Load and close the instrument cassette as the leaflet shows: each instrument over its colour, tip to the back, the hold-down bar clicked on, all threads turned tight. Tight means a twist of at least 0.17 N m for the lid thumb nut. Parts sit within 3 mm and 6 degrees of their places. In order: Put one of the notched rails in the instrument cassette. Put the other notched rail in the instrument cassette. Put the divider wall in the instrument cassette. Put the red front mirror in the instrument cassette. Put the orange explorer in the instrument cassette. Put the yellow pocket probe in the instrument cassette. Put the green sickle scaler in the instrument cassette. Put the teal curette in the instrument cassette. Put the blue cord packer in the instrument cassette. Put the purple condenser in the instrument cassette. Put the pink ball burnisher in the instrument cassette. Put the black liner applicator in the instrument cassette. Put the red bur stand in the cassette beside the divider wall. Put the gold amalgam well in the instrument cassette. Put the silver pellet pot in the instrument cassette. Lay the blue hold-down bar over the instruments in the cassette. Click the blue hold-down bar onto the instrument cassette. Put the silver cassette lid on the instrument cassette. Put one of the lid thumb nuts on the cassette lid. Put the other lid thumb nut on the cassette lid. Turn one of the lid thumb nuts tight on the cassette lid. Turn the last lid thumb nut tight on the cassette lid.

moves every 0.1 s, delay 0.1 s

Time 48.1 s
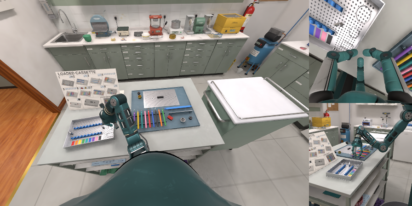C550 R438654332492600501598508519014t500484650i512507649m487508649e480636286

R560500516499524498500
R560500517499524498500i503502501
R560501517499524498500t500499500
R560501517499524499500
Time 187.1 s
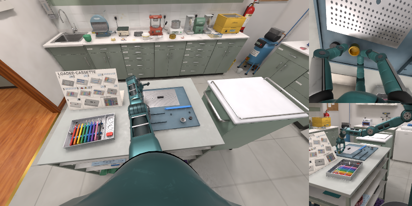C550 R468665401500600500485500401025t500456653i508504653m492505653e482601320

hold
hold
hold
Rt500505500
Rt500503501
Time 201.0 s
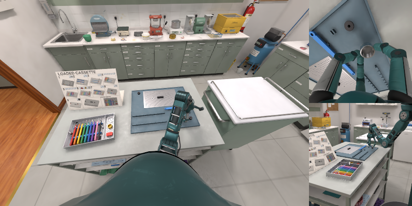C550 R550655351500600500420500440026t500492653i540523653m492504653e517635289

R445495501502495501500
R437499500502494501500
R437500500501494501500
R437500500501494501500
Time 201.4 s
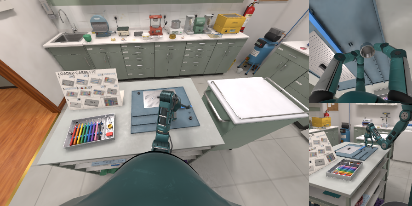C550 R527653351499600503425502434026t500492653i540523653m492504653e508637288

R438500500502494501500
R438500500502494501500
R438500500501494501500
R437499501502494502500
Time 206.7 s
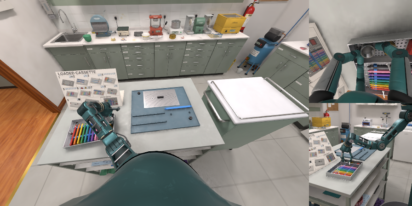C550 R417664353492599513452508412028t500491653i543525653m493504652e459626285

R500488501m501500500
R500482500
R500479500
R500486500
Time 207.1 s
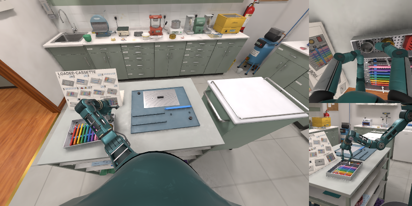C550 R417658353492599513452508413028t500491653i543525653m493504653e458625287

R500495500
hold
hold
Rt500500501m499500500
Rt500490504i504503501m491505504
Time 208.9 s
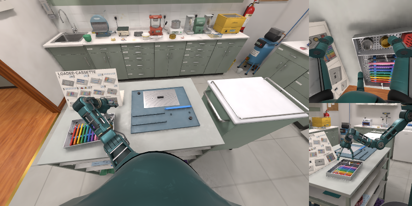C550 R417655353492599513452508412142t500421652i569540653m431540653e457624287

R524496505499503501500t500506500i490494500m510494500
R542500508498504501500t500505500i490494500m510494500
R555502510497505501500t500505500i490494500m510494500
R561504511497505501500t500506500i490494500m510494500
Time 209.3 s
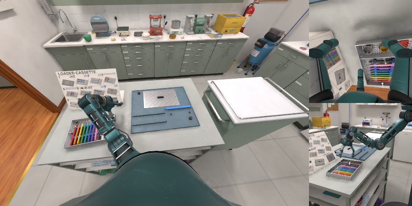C550 R430653356491599512448505415112t500433653i554531653m445532653e466628289

R561504512497505500500t500507500i490494500m510494500
R560504512497506500500t500508500i490494500m510494500
R560503511498506501500t500509500i490494497m510494498
R560504511498506501500t500509500i490494493m510494494
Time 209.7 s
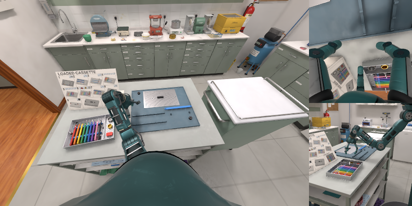C550 R453654360491599509442502419091t500440653i544525652m455526653e476631291

R560503512497505500500t500509500i490494489m510494489
R560503511497505500500t500509500i489494487m511494486
R560503511498506501500t500512494i490494491m510494490
R560504511498506501500t500512490i491495495m509495495
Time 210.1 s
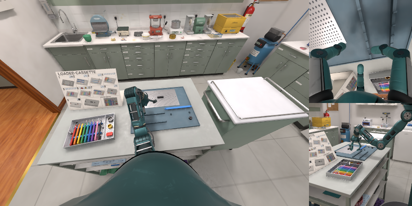C550 R480656365490599505436497424063t500451653i530518642m469518642e488633294

R560503512498506500500t500511487i498499498m503498498
R560503512498506500500t500511489i497498499m503498499
R560503512498505501500t500510493
R560504511498505501500t500508497
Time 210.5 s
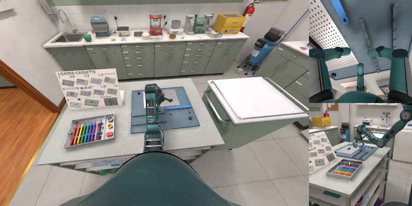C550 R506657369488599503429494430042t500467639i524514637m476514637e501631298

R560503511498506500500t500496504i497498499m503498499
R560503511498506500500t500493503i499500500m501500500
R558503511498505501500t500500499
R549503509498504500500t500506496
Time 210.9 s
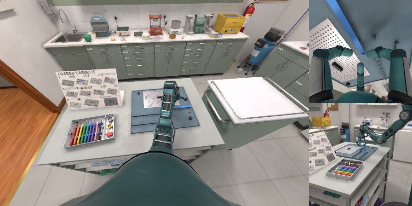C550 R536659375486599499423489437038t500467640i521512636m479512636e517623305

R536502507499504500500t500507497
R518500504
R505499501
hold
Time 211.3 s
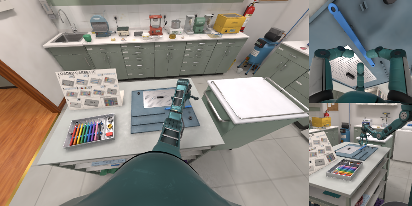C550 R549660377485599498421487441033t500474636i521512636m478512636e522618307

hold
R500509500
R500517500
R499517500
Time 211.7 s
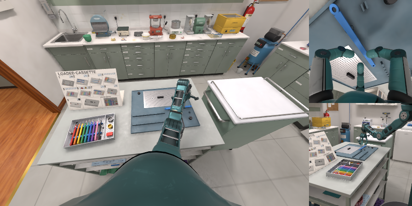C550 R549661377486599498421488441033t500475636i521512636m478513636e522619307

R499514500
R500512499
R500510499
R500506500
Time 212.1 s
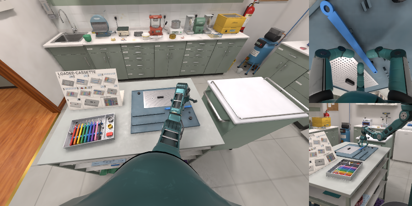C550 R549668377486599498421488440033t500475636i521512636m478513636e522620306

hold
hold
hold
Rt500504500i496498500m504498500
hold
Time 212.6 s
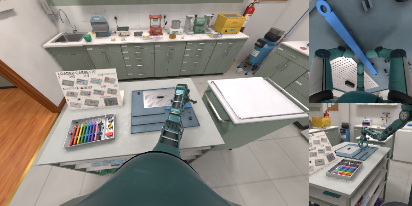C550 R549669377486599499421488441033t500475636i521512636m478512636e522621305

Rt500504500i496498500m504498500
Rt500504500i496498500m504498500
Ri496498500m504498500
Rt500499500i500500499m504498500
Ri501500500m505497500
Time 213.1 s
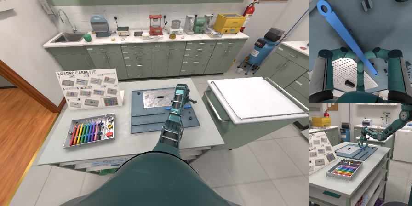C550 R549669377486599499421488441023t500480637i517510637m483510637e522621306

Rm505497499
Rt500502499i497498499m502499498
Rt500504498i494496497m503498496
Rt500506497i491495495m506497494
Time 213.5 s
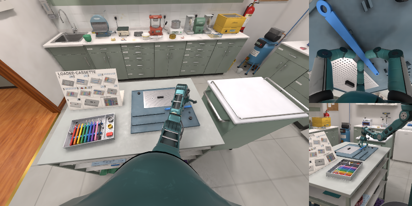C550 R549669377486599499421488441023t500479636i518511637m486508637e522621306

hold
hold
Rm506497496
hold
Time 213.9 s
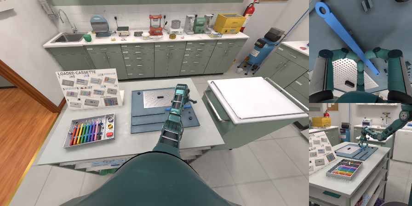C550 R549669377486599499421488441020t500482635i518510637m486508636e522621306

hold
R500486500
R499472500
R491471503
R479479506499499501500
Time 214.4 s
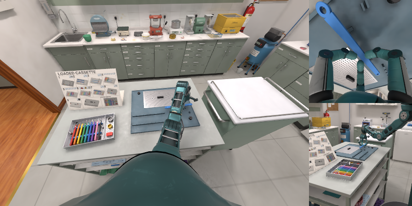C550 R548662377486599499420488441019t500482635i518510637m486508636e522620306

R461489511498499502500
R445498515498499503500
R437502513498499503500
R436501511498499502500
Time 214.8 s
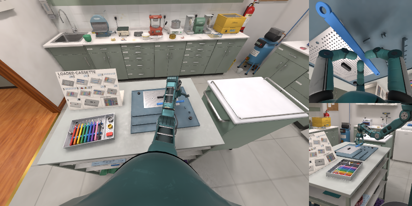C550 R529658382483598496422484440019t500482635i518510637m486508636e515617310

R436501507498499502500
R436501505498499503500
R436501501498499502500
R436500499499499501500
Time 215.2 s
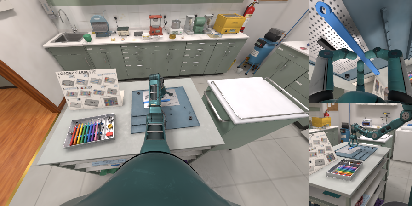C550 R501659385480598493423480439019t500482635i518510637m486508636e502615314

R436500495499499501500
R436500492499499501500
R437501489499499501500
R438501487499499501500
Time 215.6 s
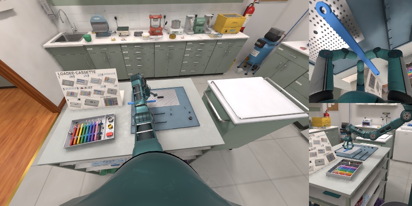C550 R469659382479597491424478438019t500482635i518510637m486508636e484613313

R438500484499499500500
R438499480
R440500476
R441500474500499499500
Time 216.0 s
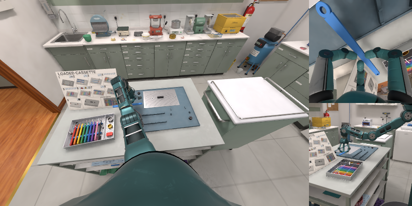C550 R446659375480597490425478438019t500482635i518510637m486508636e473611311

R443500472
R444499469500499499500
R446500465501499499500
R447499463501499499500
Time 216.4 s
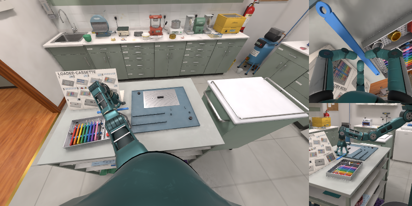C550 R420659362482598490425480437019t500482635i518510637m486508636e459608305

R449499460501499498500
R451499458502499498500
R454500455503499499500
R457499454503499499500
